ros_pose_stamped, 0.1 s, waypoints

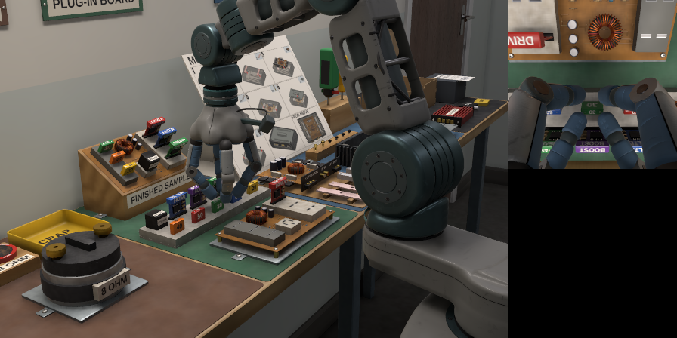R 573 -166 62, 0 0 -100, 78 63 0, 27, tips 0 -24 157, 22 0 157, 0 22 157, -23 0 157. Base. Camera 12 727 450, 46 -83 -32, -88 -48 -2
pose: {position: {x: 0.5728, y: -0.1661, z: 0.0617}, orientation: {x: 0.430, y: 0.903, z: 0.001, w: 0.000}}
gripper: {position: 0.0271}
thumb: {thumb_x: 0.0000, thumb_y: -0.0238, thumb_z: 0.1573}
index: {index_x: 0.0223, index_y: 0.0000, index_z: 0.1573}
middle: {middle_x: 0.0000, middle_y: 0.0223, middle_z: 0.1570}
ring: {ring_x: -0.0226, ring_y: 0.0000, ring_z: 0.1572}
base: {forward: 0.0000, left: 0.0000, turn_left: 0.000}

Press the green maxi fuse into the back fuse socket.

pose: {position: {x: 0.5738, y: -0.1662, z: 0.0612}, orientation: {x: 0.429, y: 0.903, z: 0.002, w: 0.003}}
gripper: {position: 0.0288}
thumb: {thumb_x: 0.0000, thumb_y: -0.0244, thumb_z: 0.1574}
index: {index_x: 0.0236, index_y: 0.0000, index_z: 0.1578}
middle: {middle_x: 0.0000, middle_y: 0.0236, middle_z: 0.1575}
ring: {ring_x: -0.0240, ring_y: 0.0000, ring_z: 0.1577}
base: {forward: 0.0001, left: 0.0000, turn_left: 0.000}
